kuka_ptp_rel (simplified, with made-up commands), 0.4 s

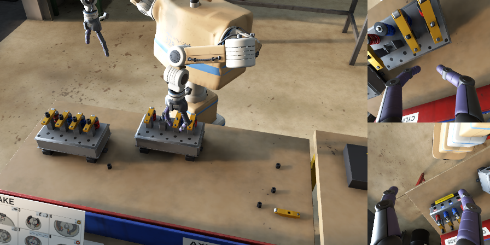R joints 143 43 -116 119 -83 37 69, 325 -307 298, 0 0 -100, 0 100 0, 126, tips 0 -74 146, 0 74 147. L joints 126 31 -118 115 -69 22 91, 361 236 201, 0 -1 -100, -18 98 -1, 34, tips 0 25 146, 0 -25 147. Torso joints 505. Base. Camera 1050 946 1142, -52 -51 -68, -70 71 1

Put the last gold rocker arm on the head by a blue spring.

R: PTP_REL {A1 0.09, A2 -0.04, A3 0.00, A4 -0.11, A5 -0.08, A6 0.11, A7 -0.11}
L: PTP_REL {A1 3.63, A2 13.29, A3 -10.43, A4 -0.98, A5 -0.92, A6 -2.86, A7 -30.29}
L: GRIP(33.9)
